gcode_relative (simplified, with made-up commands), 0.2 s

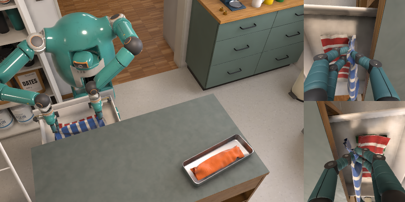R 410 -261 872, 7 0 -100, -100 2 -7, 0, tips 0 -5 145, 12 8 147, -12 8 147. L 410 -12 873, 7 0 -100, 100 -1 7, 0, tips 0 -1 144, 12 -20 144, -12 -11 150. Base. Camera 1397 -40 2101, -62 22 -76, 34 94 -1

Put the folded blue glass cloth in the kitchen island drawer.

T1 G91 G1 X-4.7 Y0.0 Z-10.6 A0.0 B-0.5 C0.2 S0.0
T2 G91 G1 X-4.2 Y0.2 Z-10.7 A0.0 B-0.5 C-0.3 S0.0
